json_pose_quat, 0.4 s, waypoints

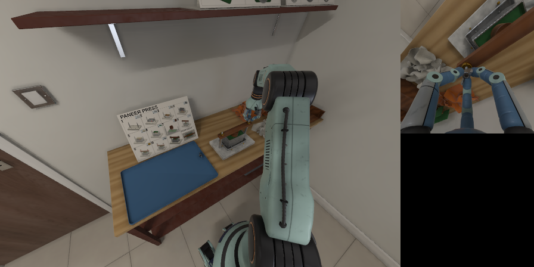R 451 -423 185, 2 -4 -100, 93 36 1, 12, tips 0 -16 147, 12 6 147, -11 6 147. Base. Camera 42 169 712, 61 -35 -71, -50 -86 0
{"arm": {"position": [0.451, -0.423, 0.185], "rotation": [0.019, 0.563, 0.826, -0.009], "gripper": 0.012, "thumb": [0.000, -0.016, 0.147], "index": [0.012, 0.006, 0.147], "middle": [-0.011, 0.006, 0.147]}, "base": [0.000, 0.000, 0.000]}

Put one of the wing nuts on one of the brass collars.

{"arm": {"position": [0.451, -0.425, 0.185], "rotation": [0.023, 0.782, 0.623, -0.002], "gripper": 0.000, "thumb": [0.000, -0.006, 0.142], "index": [0.003, -0.001, 0.142], "middle": [-0.001, -0.002, 0.141]}}
